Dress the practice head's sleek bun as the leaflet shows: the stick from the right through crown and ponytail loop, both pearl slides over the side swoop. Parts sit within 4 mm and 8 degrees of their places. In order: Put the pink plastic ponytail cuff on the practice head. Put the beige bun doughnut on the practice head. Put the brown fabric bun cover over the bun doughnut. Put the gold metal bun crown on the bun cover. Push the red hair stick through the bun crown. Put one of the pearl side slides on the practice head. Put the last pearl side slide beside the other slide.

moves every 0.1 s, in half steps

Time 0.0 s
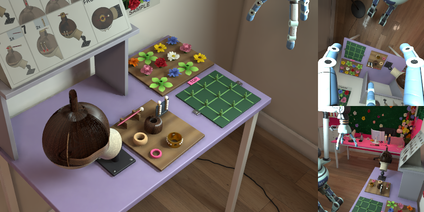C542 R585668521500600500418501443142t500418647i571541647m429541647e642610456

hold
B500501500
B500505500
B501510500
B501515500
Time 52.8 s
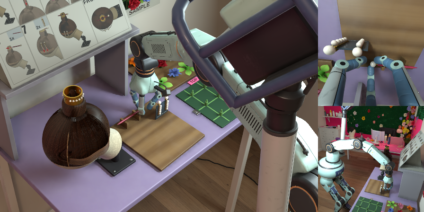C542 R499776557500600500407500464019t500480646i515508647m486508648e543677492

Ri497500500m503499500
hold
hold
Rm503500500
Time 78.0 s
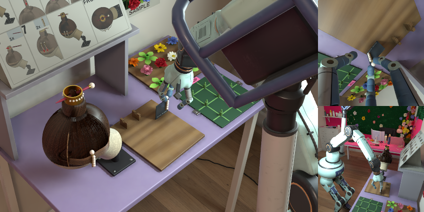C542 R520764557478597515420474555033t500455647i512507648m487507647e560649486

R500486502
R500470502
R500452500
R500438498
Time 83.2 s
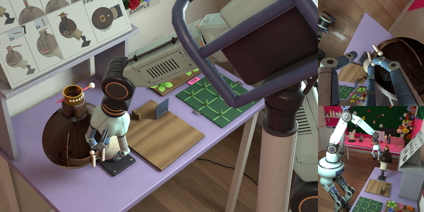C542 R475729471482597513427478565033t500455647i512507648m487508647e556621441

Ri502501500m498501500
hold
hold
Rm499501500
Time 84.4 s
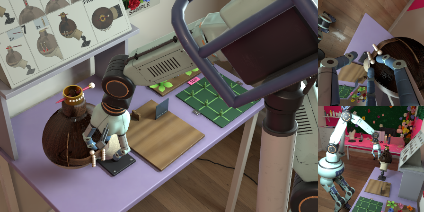C542 R476727470482597513427478565053t500456647i525515648m474515648e557620441

R510458488497488496500t500479500i537521499m463521499
R510460486497476493500t500467500i536521499m464521499
R512466486498470490500t500473500i526515499m474515499
R511468484498468490500t500483499i516509498m484510498
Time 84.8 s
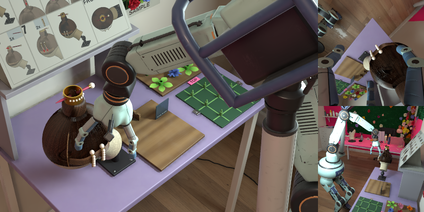C542 R478718467485599508416483551139t500421647i566538647m433538647e561618439

R509472484496468489500t500495500i507504499m493504499
R510474486496468489500t500498500
R510474486496468491500
R510474486496468491500
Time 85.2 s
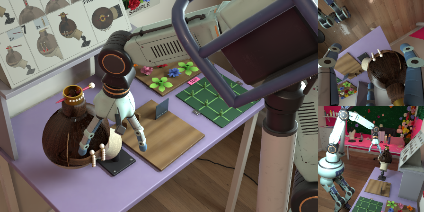C542 R481712463492600503405491528142t500417647i571541646m429541646e563618439

R510470486498468490500
R512470486498470490500t500501500
R511470484496472491500
R511472484496474491500
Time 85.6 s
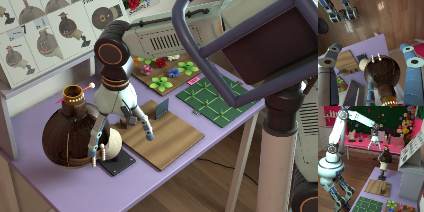C542 R483705460498600500400498506142t500418647i571541646m429541646e564617438

R506482491499484494500
hold
R500500500
hold
R501500504
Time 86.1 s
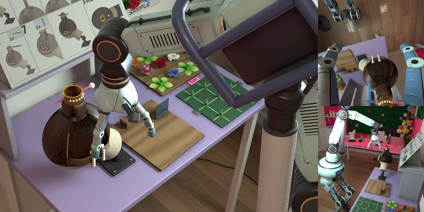C542 R484704459500600499400500501142t500418647i571541646m429541646e564617437

R504494522
R506488542
R507484556
R506484564
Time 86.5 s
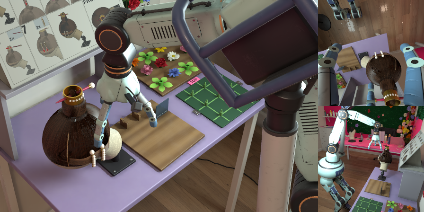C542 R485702467500600499400500501142t500418647i571541646m429541646e564617439

R497486560
R485488552
R479492539
R478498524
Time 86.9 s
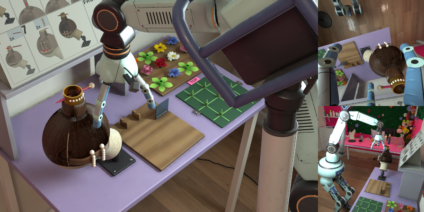C542 R483699478500600499400500501142t500418647i571541647m429541646e560620443

R486500513
hold
hold
hold
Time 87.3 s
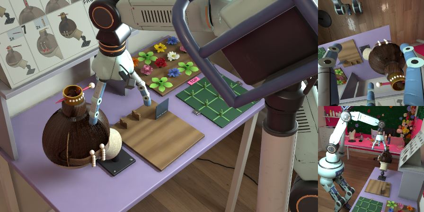C542 R481699480500600499400500501142t500418647i571541647m429541646e558621444

R497500494
R492500491
R492500491
R493500493
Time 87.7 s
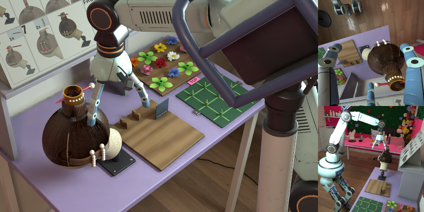C542 R480699479500600499400500502142t500418647i571541647m429541646e557621444

R495500495
R497500496
hold
hold
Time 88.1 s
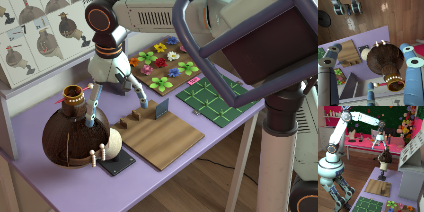C542 R479699478500600499400500502142t500418647i571541647m429541646e557621443

R505500505
R508500509
R505500507
hold
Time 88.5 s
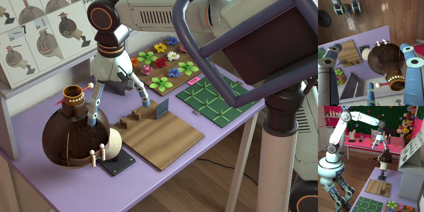C542 R480699479500600499400500501142t500418647i571541647m429541646e557621444

hold
R515500491
R531500482
R540500472
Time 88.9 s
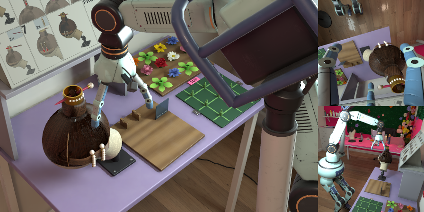C542 R484699477500600499400500502142t500418647i571541647m429541646e561619442

R542504464
R541506458
R537506456
R531506461
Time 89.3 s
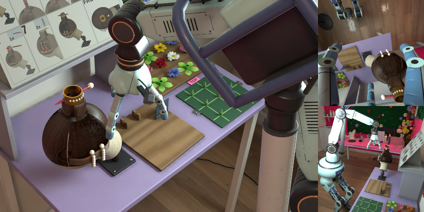C542 R492700468500600500400500501142t500418647i571541647m429541646e570615438

R525504469
R513502483
hold
R500500500
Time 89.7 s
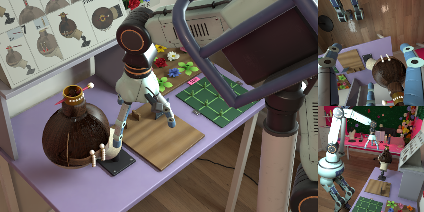C542 R496701464500600500400500501142t500418647i571541647m429541646e573614436

hold
hold
hold
hold
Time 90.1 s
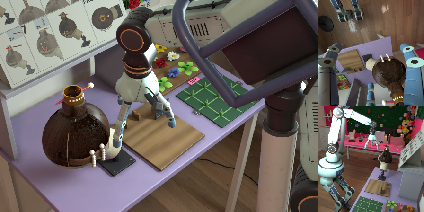C542 R496701464500600499400500501142t500418647i571541647m429541646e573614436

hold
hold
hold
hold
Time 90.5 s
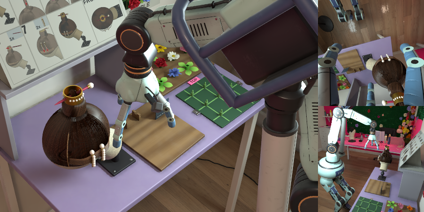C542 R496701464500600499400500501142t500418647i571541647m429541646e573614436

done
